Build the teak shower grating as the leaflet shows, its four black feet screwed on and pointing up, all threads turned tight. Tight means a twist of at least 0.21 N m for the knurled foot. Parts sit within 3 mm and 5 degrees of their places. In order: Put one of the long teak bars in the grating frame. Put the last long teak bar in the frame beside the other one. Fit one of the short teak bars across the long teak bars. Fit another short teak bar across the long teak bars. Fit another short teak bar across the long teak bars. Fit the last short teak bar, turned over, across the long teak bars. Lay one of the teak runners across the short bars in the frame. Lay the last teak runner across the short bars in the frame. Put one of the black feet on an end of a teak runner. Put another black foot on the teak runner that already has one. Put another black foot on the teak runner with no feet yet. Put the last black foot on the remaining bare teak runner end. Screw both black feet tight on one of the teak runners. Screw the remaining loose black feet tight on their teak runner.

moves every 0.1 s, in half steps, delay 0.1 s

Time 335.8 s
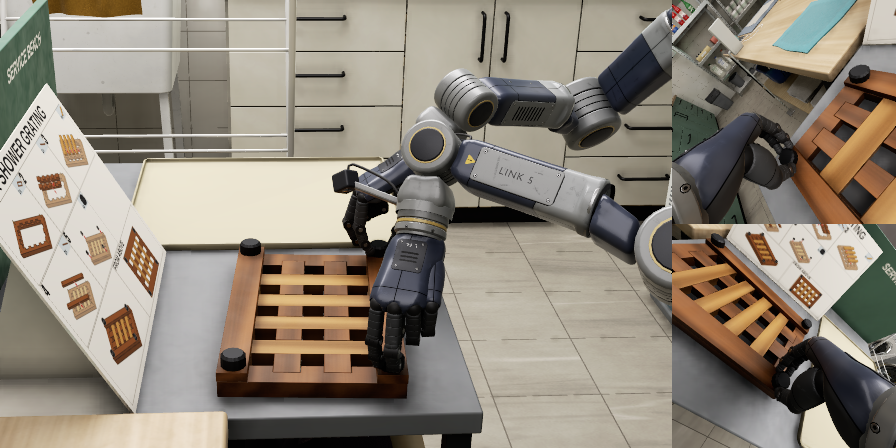C524 R518654584500600500401500483020t511530624i523563625m504566625r490543556l478542551e599621643 L520654509500600501528499596019t515472624i525438626m504436625r490458556l478458551e594613494

R502496504501460502500t498499500i500501500m500502500 Lt500501500i500499500m500499500
R503498501498484501500t497498499i500502499m500503500 Lt500502500i500497500m499497500
Rt498498499i500502499m500504500 Lt500502500i500496500m499496500
Rt500492500i500507500m500508500r500499502l500499501 Lt500506499i500491500m500492500r500501502l500501501
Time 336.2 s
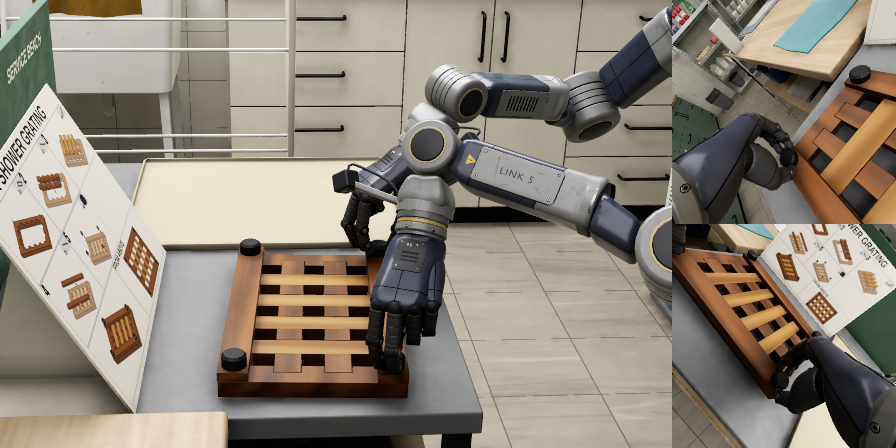C524 R518654585500600500408500460026t511526624i524567625m505569625r490543556l478542551e600620646 L520654509500600501528499596026t514476625i524436626m503434625r490458556l478458551e594613494

Rt502493500i500508500m501505500r500497503l501498505 Lt500507499i500492500m502494500r500503503l500502504
Rt503495501i500504501m501501500r500498506l500499503 Lt500504500r500501506l500501503
Rt503499500i500501500m501499500r500499504l501499505 Lt501500500i499498500m502499500r500501504l501501506
Rm501499500l500499504 Ll501501504
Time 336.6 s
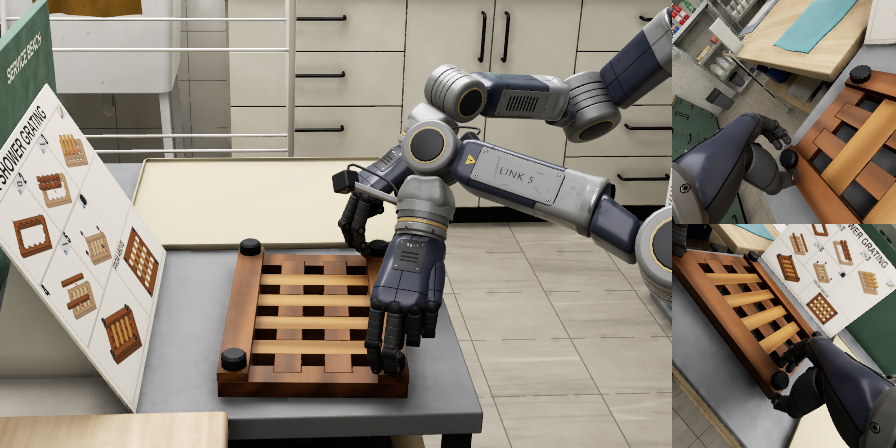C524 R518654585500600500408500460039t513519624i524574625m505574625r490540561l478541555e600620646 L520654509500600501528499596039t514482624i524427626m505427625r490460561l478460555e594613494

Rt501501500r500500502 Lr500500502l501501504
R504500498502500499500r500500502l500499502 Lt500499500r500500502
Rr500500502 Lr500500502l500500501
Rt501500500r500500502l501500501 Lr500500502
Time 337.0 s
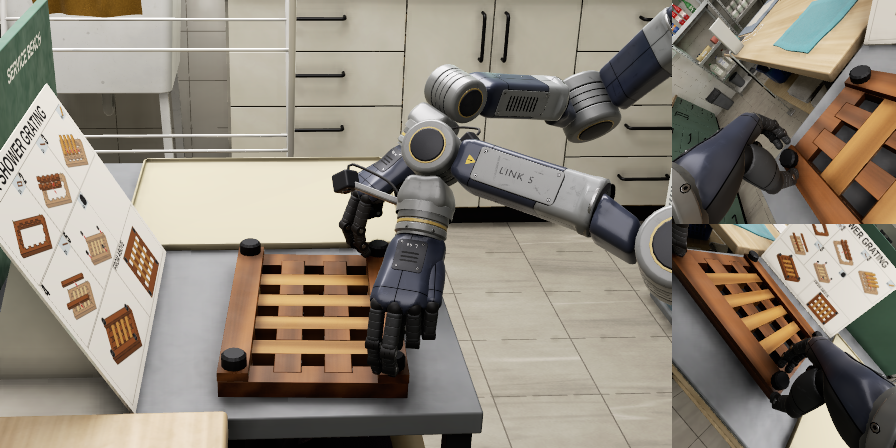C524 R518654585500600500408500460038t514520624i524573625m506573625r490540563l478539559e600620646 L520654509500600501528499596038t515480624i524427626m506427625r490460564l479461559e594613494

R502498499r500500502 Lr500500502
hold
R502494499 L504496498
R502488499 L504488498
R505478502 L507476497
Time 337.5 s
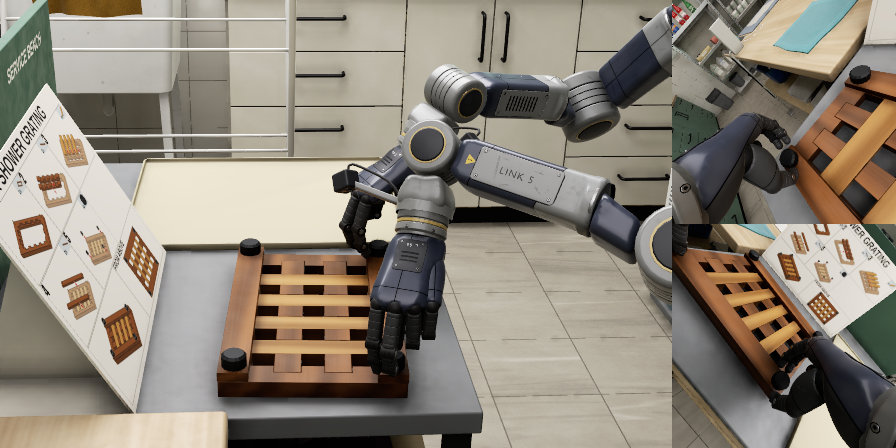C524 R518653585500600500408500460038t515520624i524573625m506573625r490540566l479539559e599620646 L520653509500600501528499596038t515480624i524427626m506427625r490460566l479461559e594613494

R510466504 L513462495500502500500
R524458516t500494500i500506500m500506500e503490518 L532456489500510500500t500506500i500494500m501494500
R544456531e521496530 L558456478500520500500
R563456545e541508535 L582460468500528500500e553532436
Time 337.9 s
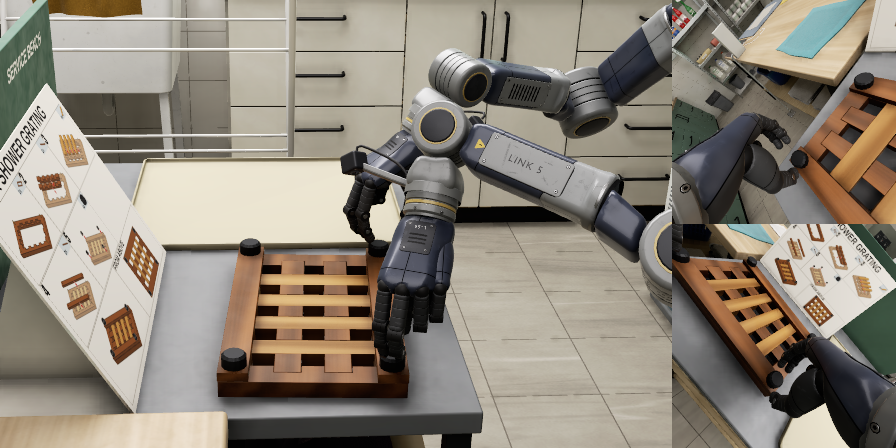C524 R521646587500600500408500460044t515517624i524577625m506576625r490540566l479539559e601619650 L524645507500600501533499595044t515482624i524424626m506424625r490460566l479461559e598615488

R577458554e558516534 L598462461500534500500m500498500e569536432
R584462560e566516533 L607462459499538498500e580536438
R585464562e571514529 L607464459499538498500e586532446
R586464564e571512524 L605466460499538498500e591528453
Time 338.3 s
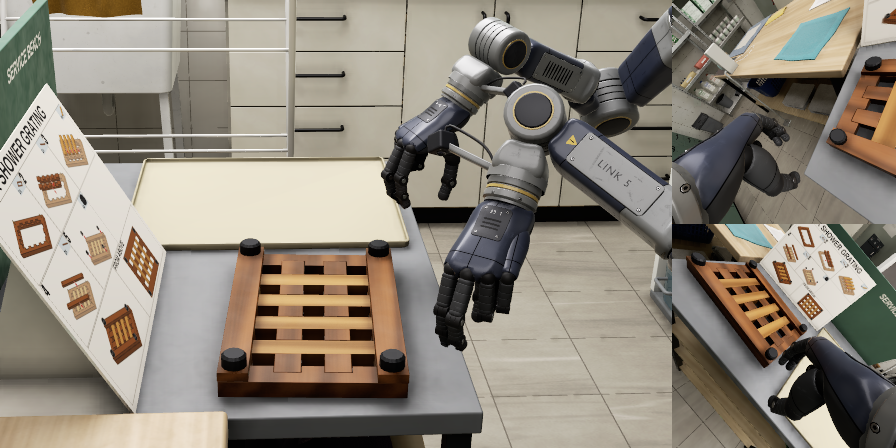C524 R538637599499600500408499460049t515515624i524579625m506579625r490540566l479539559e616623657 L545637498500600500556500583049t515485624i524421626m507421625r490460566l479461559e615623474

R586462564e572510522 L605466460499540498500e595526462
R585464562e570508516 L603464461499538498500e596522470
R581466559e568506512 L599466462499536498500e596518481
R567470550499500498500e555504507 L584472467499532498500e583514491
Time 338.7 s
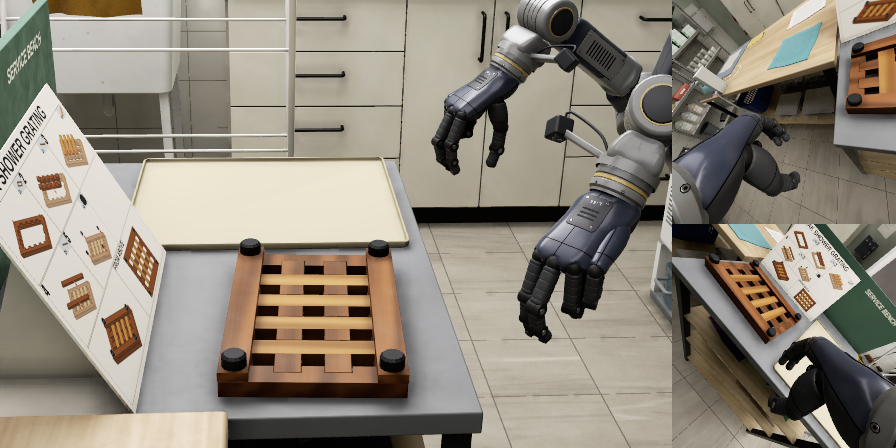C524 R556629613499600500408499460050t515514624i524579625m506579625r490540566l479539559e633625660 L568629490499600500577500564049t515485624i524421626m507421625r490460566l479461559e637628467

R545480535e536500504 L560480477500522500500e558510497
R526490520 L534490488502512499500
R510496509 L511496495501506497500
hold
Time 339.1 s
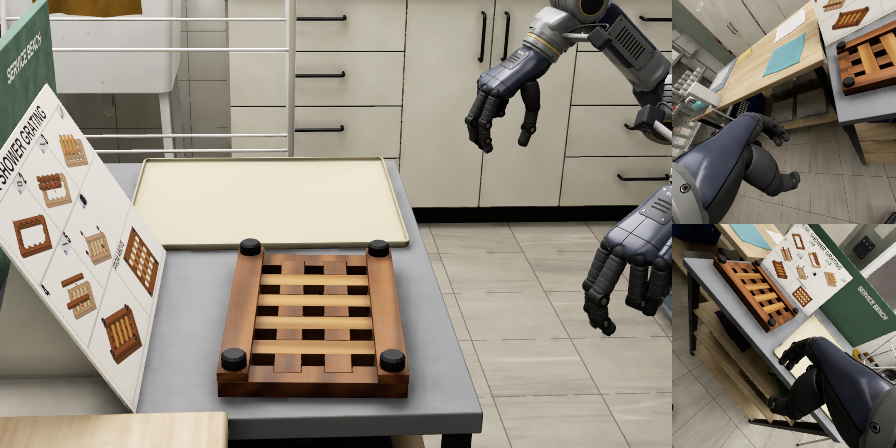C524 R565626619500600500408500461050t515514624i524579625m506579625r490540566l479539559e638625660 L579625485500600501585500552050t515485624i524421626m507421625r490460566l479461559e646630467

L502500499
hold
hold
hold
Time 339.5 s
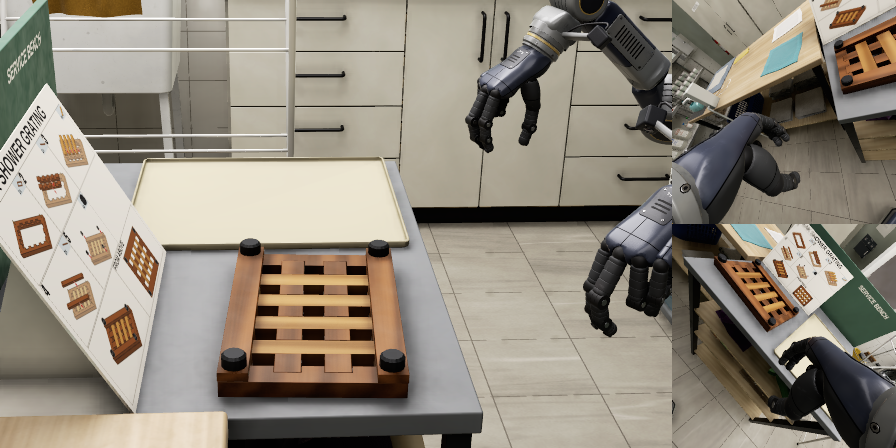C524 R565626619500600500408500460050t515514624i524579625m506579625r490540566l479539559e638625660 L579625485500600501586499552050t515485624i524421626m507421625r490460566l479461559e645630467

hold
R498498501 L500500500
hold
hold
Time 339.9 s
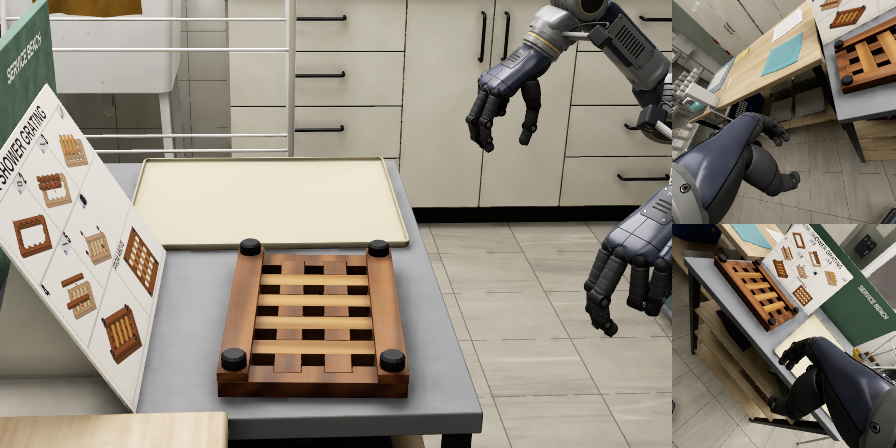C524 R564625620500600500408500460050t515514624i524579625m506579625r490540566l479539559e638625661 L579625485500600501586499552050t515485624i524421626m507421625r490460566l479461559e645630467

R504500500
hold
hold
hold
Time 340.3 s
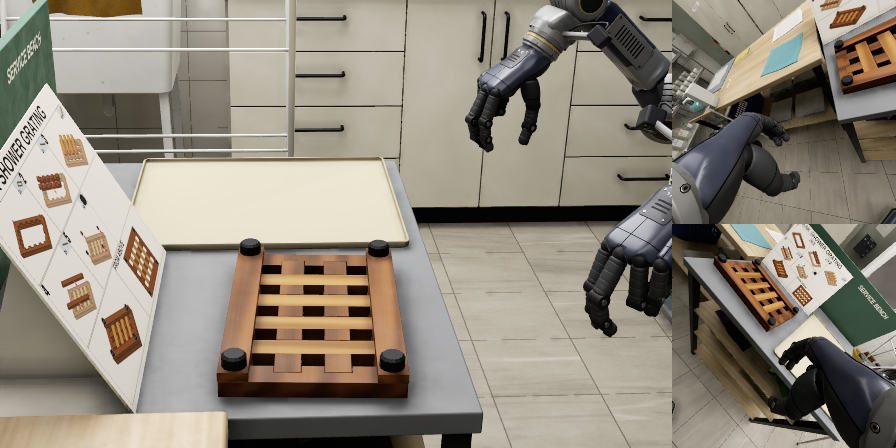C524 R565626620500600500408500460050t515514624i524579625m506579625r490540566l479539559e638625660 L579625485500600501586499552050t515485624i524421626m507421625r490460566l479461559e645630467

hold
hold
hold
hold
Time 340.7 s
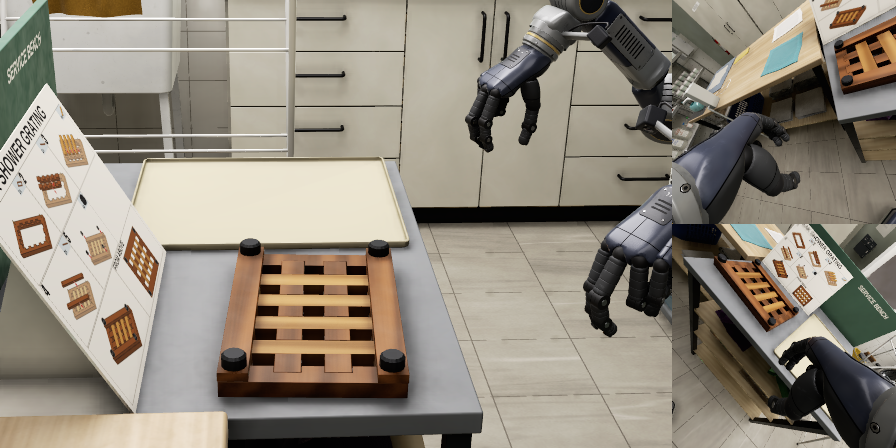C524 R564626620500600500408500460050t515514624i524579625m506579625r490540566l479539559e638625660 L579625485500600501586499552050t515485624i524421626m507421625r490460566l479461559e645630467

hold
hold
hold
hold
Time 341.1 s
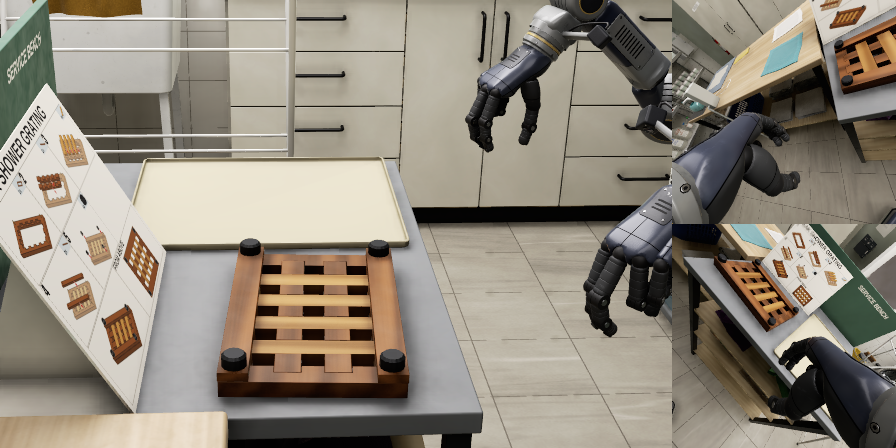C524 R564626620500600500408500460050t515514624i524579625m506579625r490540566l479539559e638625660 L579625485500600501586499552050t515485624i524421626m507421625r490460566l479461559e645630467

done
